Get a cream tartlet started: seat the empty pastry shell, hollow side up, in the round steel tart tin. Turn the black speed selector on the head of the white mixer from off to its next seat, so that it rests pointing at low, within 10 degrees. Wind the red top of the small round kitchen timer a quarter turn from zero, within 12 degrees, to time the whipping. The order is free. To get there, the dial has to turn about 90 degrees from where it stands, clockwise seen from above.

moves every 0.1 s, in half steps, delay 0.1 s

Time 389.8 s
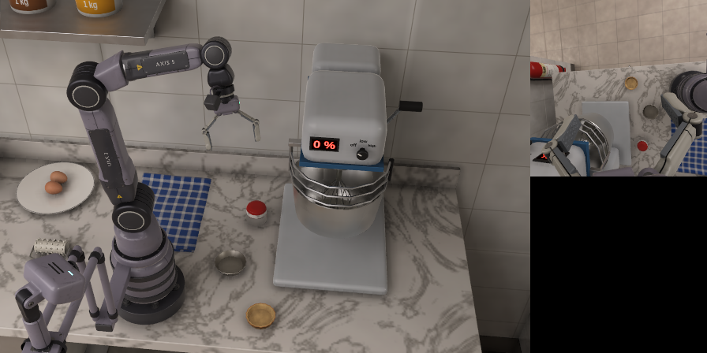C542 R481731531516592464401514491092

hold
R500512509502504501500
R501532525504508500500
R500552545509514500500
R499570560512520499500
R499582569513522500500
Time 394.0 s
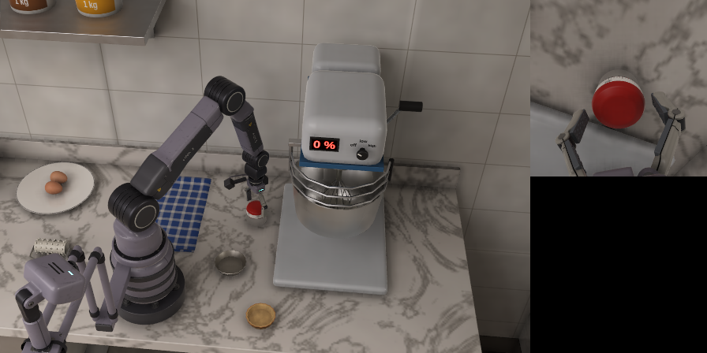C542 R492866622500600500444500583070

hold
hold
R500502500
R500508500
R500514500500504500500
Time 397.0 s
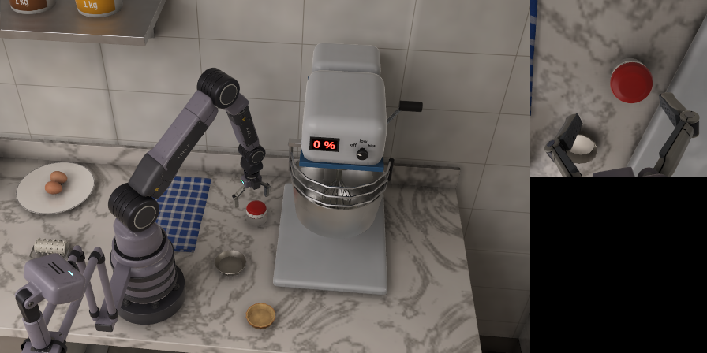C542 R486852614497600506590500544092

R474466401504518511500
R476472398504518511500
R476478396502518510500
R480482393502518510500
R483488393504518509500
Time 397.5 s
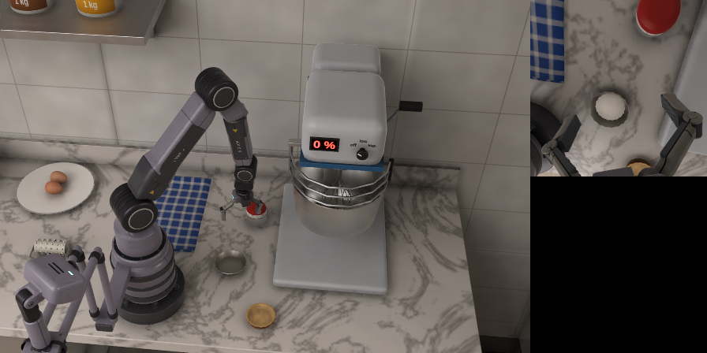C542 R480844587489599511596508528092

R485494393505518507500
R490500392505520507500
R497506391508520506500
R503512392510522503500
R508518396512526499500
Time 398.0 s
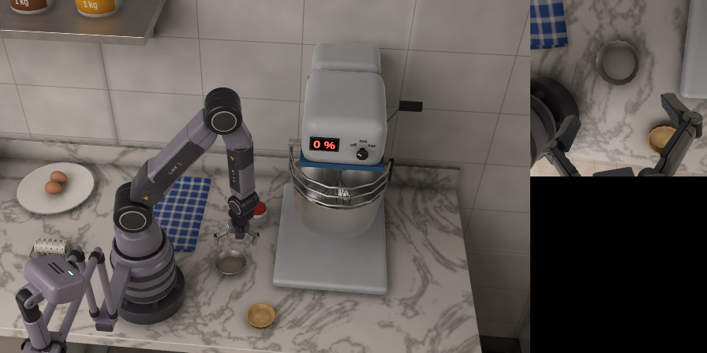C542 R478845558487597521599512510092

R514522402513530496500
R521524410513532493500
R532528424512532490500
R541532438511534488500
R545536451509534487500
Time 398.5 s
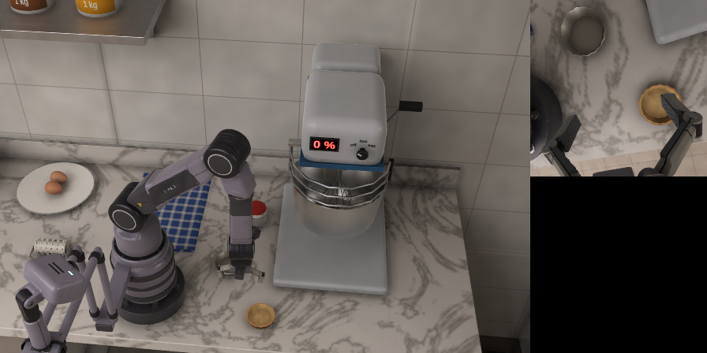C542 R487852535504594535598504479092

R547542461508534488500
R542546470509532491500
R535548480511530492500
R522546489507526495500
R510538494506520496500
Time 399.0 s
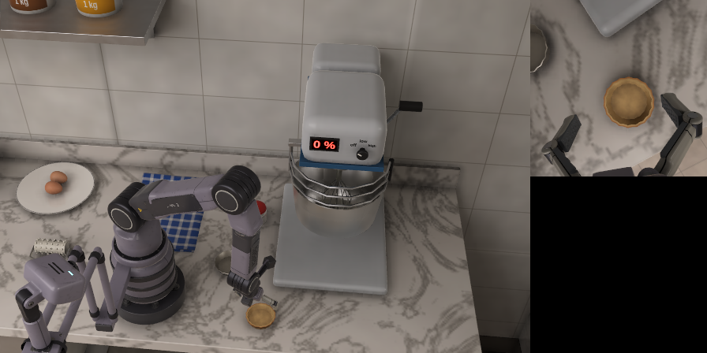C542 R495865529520590539589500454092

R504522497
hold
hold
hold
R502518501
R505536503
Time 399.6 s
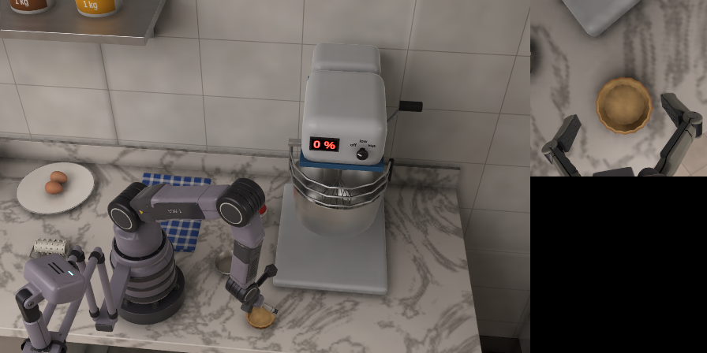C542 R496868528522589540587500451092

R504540502
R502532501
R501520498
hold
R500500500
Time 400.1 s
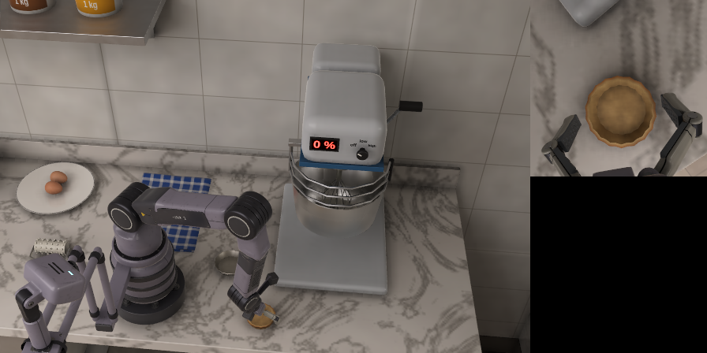C542 R497875528522589540587500452092

R500498500500500500489
hold
R500500500
hold
hold
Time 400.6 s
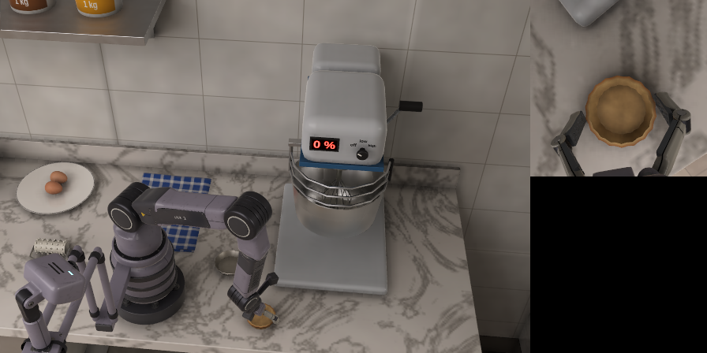C542 R497874529522589540587500452081

hold
R499486502500498500500
R497470505500494500500
R491460518500486500500
R483460534500478500500
R474470556500470500500
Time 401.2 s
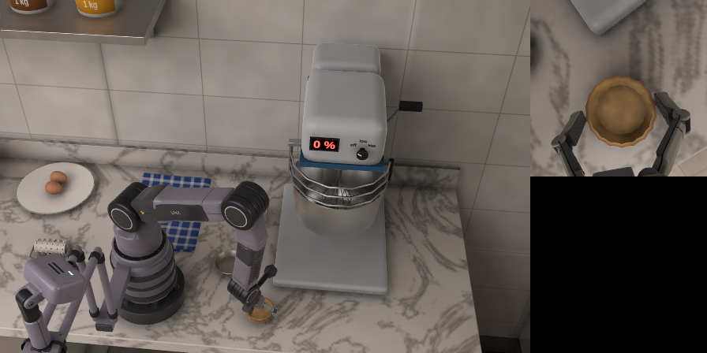C542 R494866534517589542593500463081

R466482572500466500500
R462490579500464500500
R462496579500466500500
R462498575502468501500
R466500568502470501500
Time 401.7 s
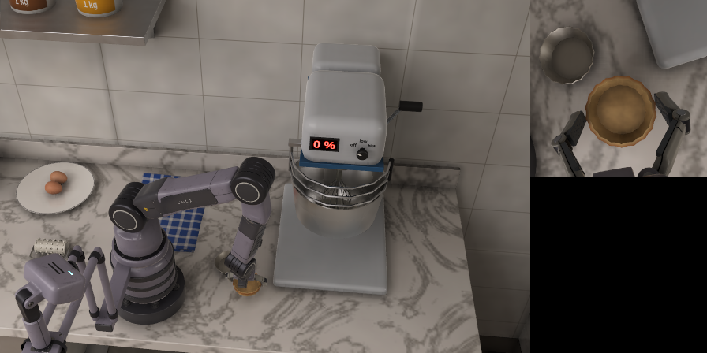C542 R485865552505589545600500490081

R472500555500476500500
R478500543500482500500
R488500523500490500500
R496500507
hold
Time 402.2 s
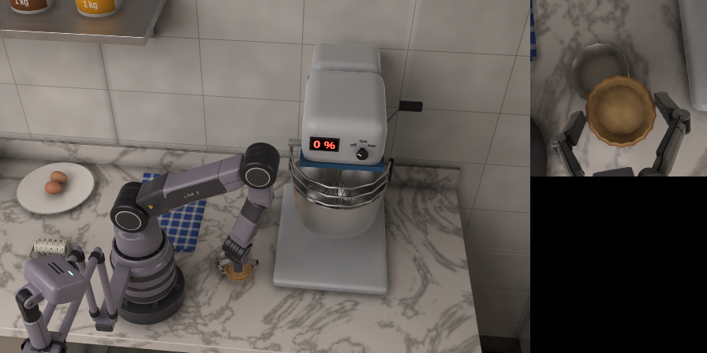C542 R480865562498589545600500504081

hold
R494500517502492501500
R485500533500484500500
R478500547500478500500
R476504551500476500500
R477514545500478500500
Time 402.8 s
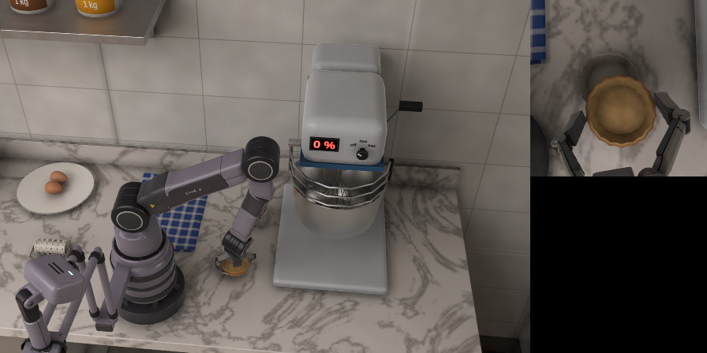C542 R476865571492589544598500519081

R483524534500482500500
R493528519
R497530505
R500524500
R500516500
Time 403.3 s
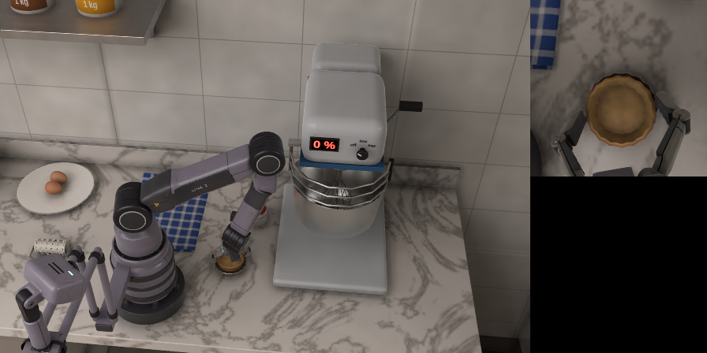C542 R474872575488589544596500526081

hold
R500502500500500500508
hold
hold
hold
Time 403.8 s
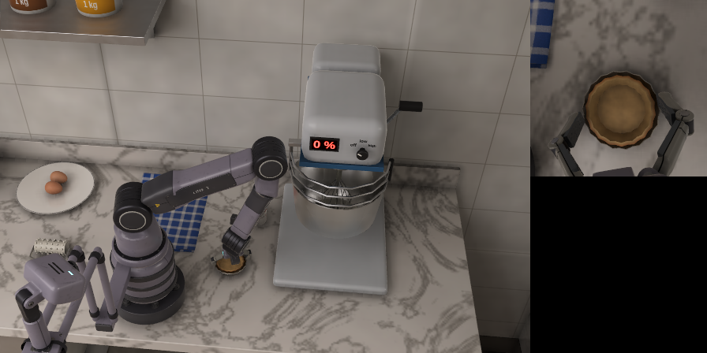C542 R474873575488589544596500526089

hold
hold
R501478498504500500500
R502456496512500499500
R510438485522500496500
R518428469530500493500
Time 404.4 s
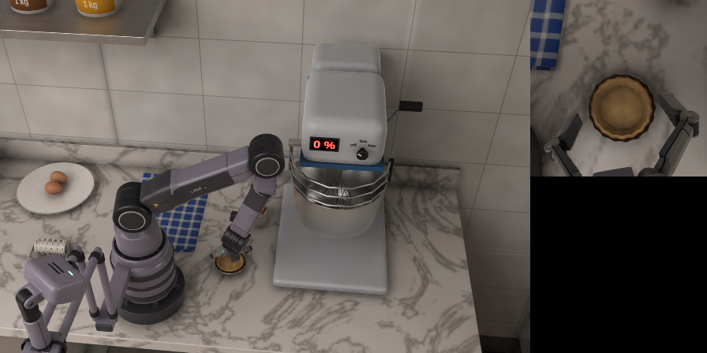C542 R475863573490584554596495526089

R521420450532502489500
R520418438531504487463
R519418431531504484500
R520418429528506485500
R524420431524506483500
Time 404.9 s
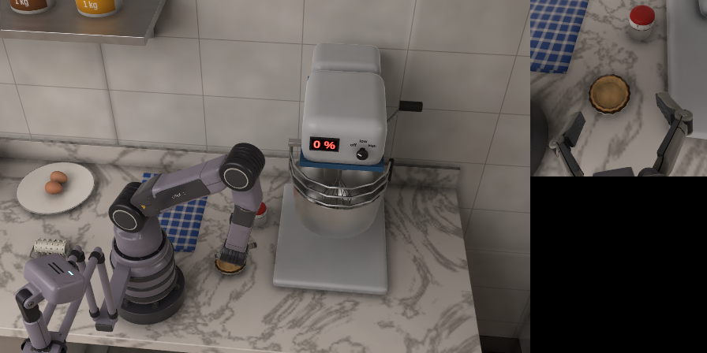C542 R481841556503567574595476518072

R529420434522504484500
R542418440520504483500
R550418449519504485500
R562420457518502487500
R570422464518502487500
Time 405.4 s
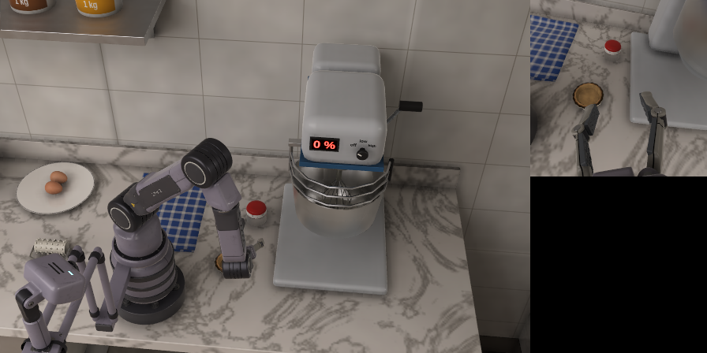C542 R492821542512553584592462511052

R574422470515502488500
R574422473515502488500
R576424478515500488500
R577426481515500488500
R577424481514500489500
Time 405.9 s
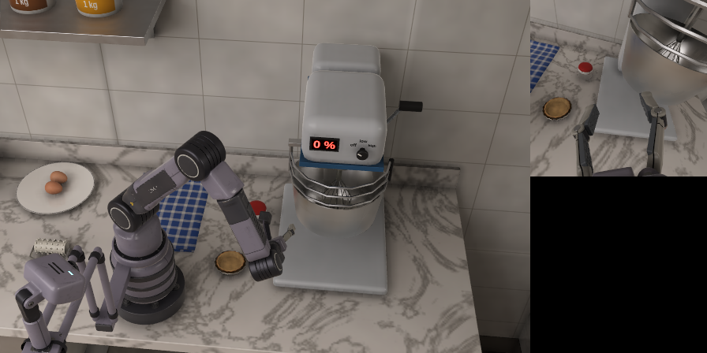C542 R513798535518538591587450504052

R577424481514500489500
R578424483517500488500
R578422488517500488500
R577422490515498488500
R578420492515498488500
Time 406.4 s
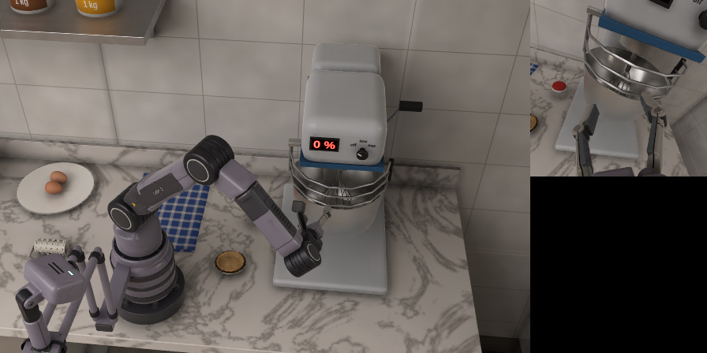C542 R532779531520525595582443498052

R578422497517496488500
R576422505520494488500
R571428518521492486500
R563438534522490489500
R544460542518490491500
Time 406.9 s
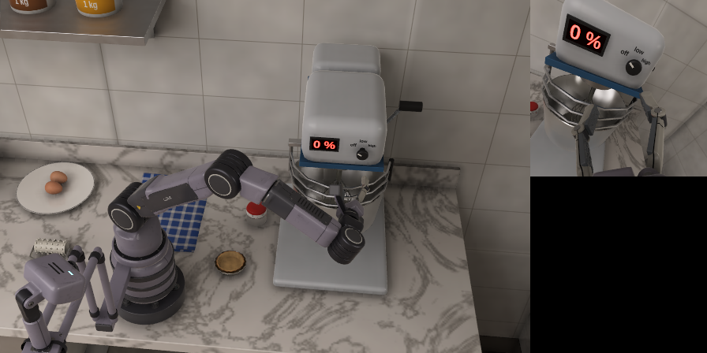C542 R552759536513505599575435493052

R526480542514490494500
R511494528509494496500
R504500511
hold
hold
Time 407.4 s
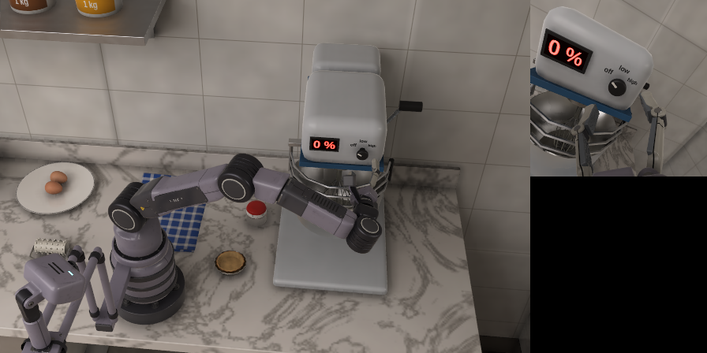C542 R554757541510500600574433493052

R499498515500500500492
R498496530
R500496540
R502498544
R502500539
R502500528500500500476
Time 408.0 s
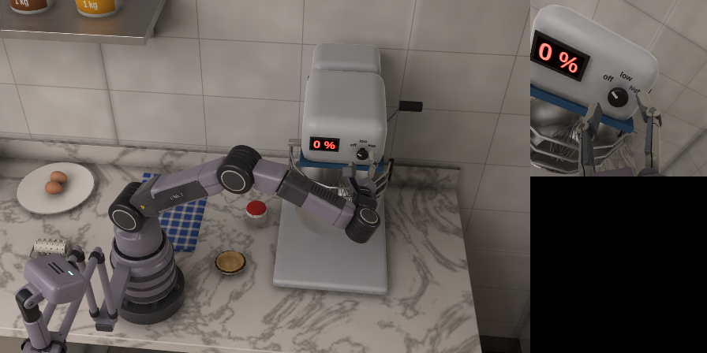C542 R554757550510500600574433493044

R502500514
R501500507
hold
hold
R502500501503500538500
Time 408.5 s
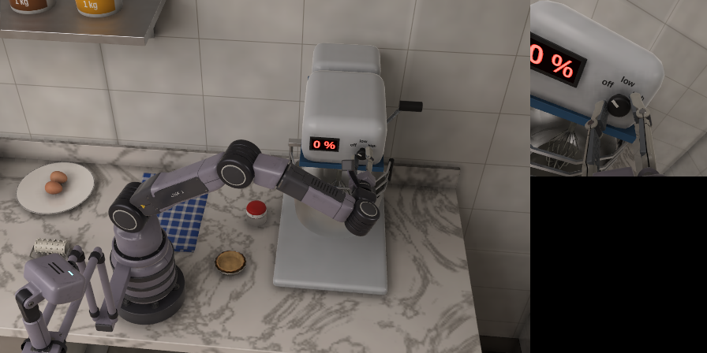C542 R554757552510500600574433493028

R502500501508500573500
R502500501510500595490
R502500501509500601500
R499500502510500599500
R499500502509500588500
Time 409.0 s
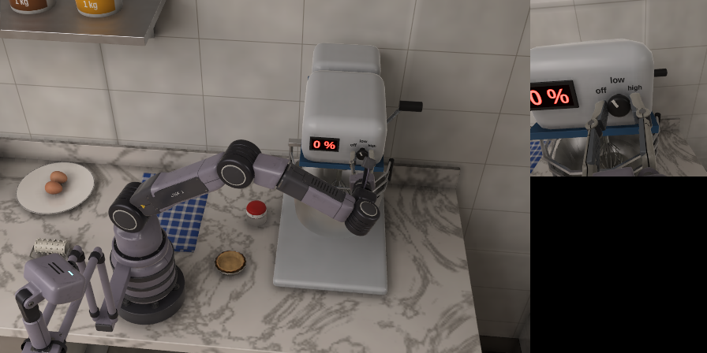C542 R555757552510500599599498490027

R499500502506500555500
R499500502503500521500
hold
hold
R499500502501500498510
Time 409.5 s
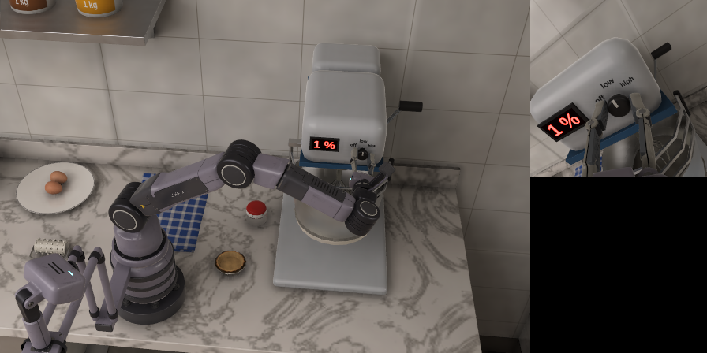C542 R555757552510500599594531490027

R499500502501500498508
hold
hold
R499500497500500500540
R497500483500500500540
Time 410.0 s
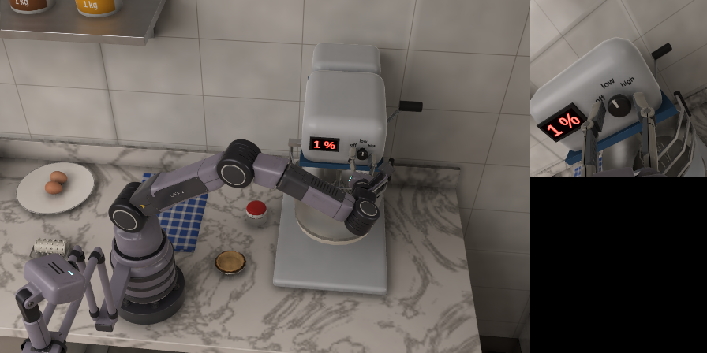C542 R555757552510500599595531490036

R496500460500500500540
R493500438500500500540
R492500427500500500540
R493500429500500500536
R494500441
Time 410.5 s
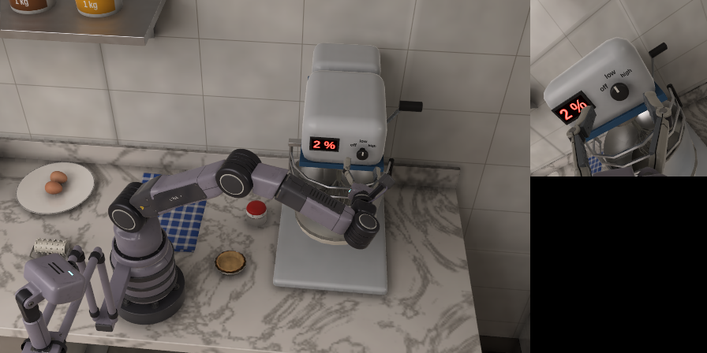C542 R553757537510500599595531490073

R496500464
hold
R501500498
hold
hold
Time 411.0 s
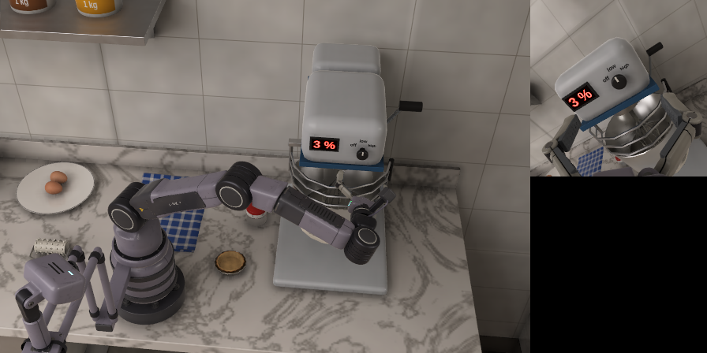C542 R553757533510500599595531490092

hold
hold
hold
hold
hold
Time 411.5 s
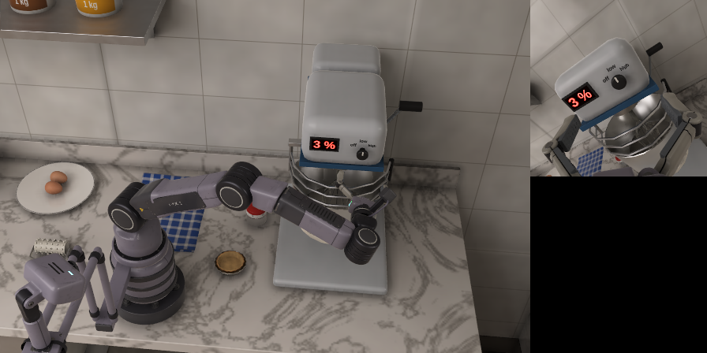C542 R553757533510500599595531490092

hold
hold
hold
hold
hold
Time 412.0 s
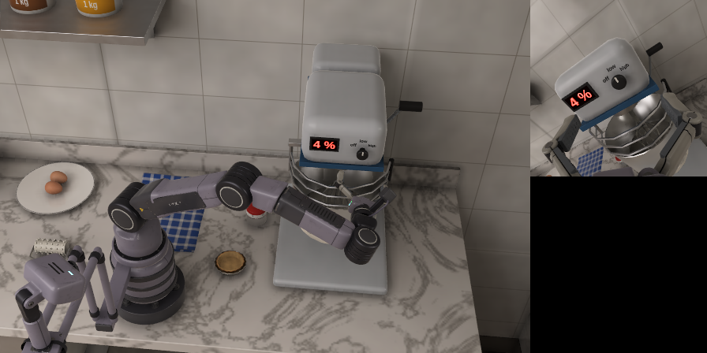C542 R553757533510500599595531490092

hold
hold
hold
hold
hold
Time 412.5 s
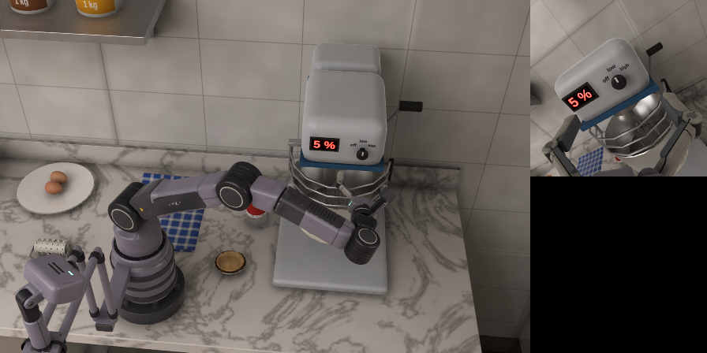C542 R553757533510500599595531490092

hold
hold
hold
hold
hold
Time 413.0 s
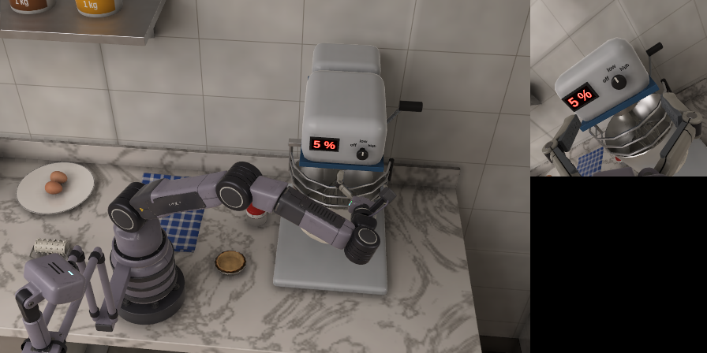C542 R553757533510500599595531490092

hold
hold
hold
hold
hold
